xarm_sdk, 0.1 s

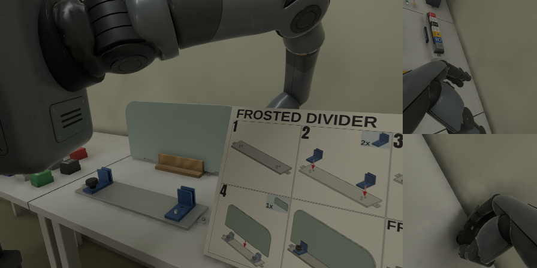R 499 -622 27, -9 -33 -94, 97 -26 -1, 25, tips 16 26 123, 25 68 125, 6 66 124, -13 41 64. L 538 126 374, 54 -75 -38, -63 -66 40, 96, tips 17 13 122, 29 -106 123, 6 -107 125, -18 -107 121. Base. Camera -323 -357 363, 96 5 -28, 4 -100 -5
right.set_servo_cartesian([498.6, -621.8, 26.6, -179.6, 20.3, 75.4])
right.set_gripper_position(218)
right.move_thumb(16.4, 25.9, 123.3)
right.move_index(25.4, 67.9, 124.5)
right.move_middle(5.6, 66.3, 124.4)
right.move_ring(-13.2, 40.5, 63.9)
left.set_servo_cartesian([538.3, 125.5, 373.5, 133.2, -56.5, -2.2])
left.set_gripper_position(850)
left.move_thumb(16.8, 12.6, 122.0)
left.move_index(29.1, -106.0, 123.5)
left.move_middle(5.6, -106.9, 124.6)
left.move_ring(-18.0, -107.0, 121.0)
base.move(0.0, 0.0, 0.0)

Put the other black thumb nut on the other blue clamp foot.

right.set_servo_cartesian([498.5, -622.2, 34.9, -179.6, 20.4, 75.4])
right.set_gripper_position(86)
right.move_thumb(19.4, 53.4, 113.8)
right.move_index(24.4, 52.9, 120.4)
right.move_middle(5.6, 53.2, 118.9)
right.move_ring(-13.2, 40.5, 60.9)
left.set_servo_cartesian([538.3, 125.6, 373.5, 133.2, -56.5, -2.2])
